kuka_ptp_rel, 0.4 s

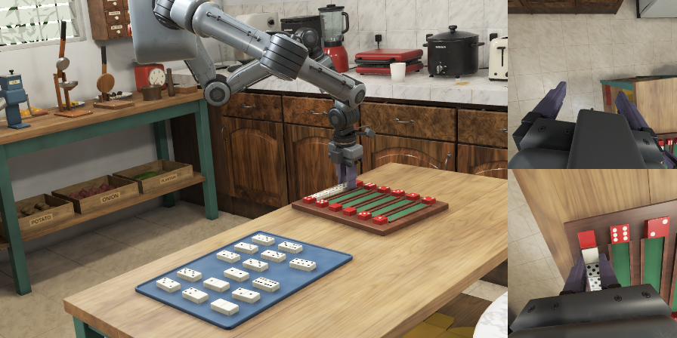R joints 58 44 -90 84 -57 -14 -85, 472 -242 861, 5 15 -99, 48 -87 -11, 26. L joints 18 8 -11 104 19 -97 12, 580 255 1057, 41 7 -91, 33 -94 7, 94. Torso joints 721. Base. Camera -57 -2026 1434, 14 95 -27, 98 -17 -8

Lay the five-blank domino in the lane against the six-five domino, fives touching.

R: PTP_REL {A1 0.26, A2 -1.37, A3 -1.39, A4 2.20, A5 -0.56, A6 -7.32, A7 2.92}
R: GRIP(0.1)
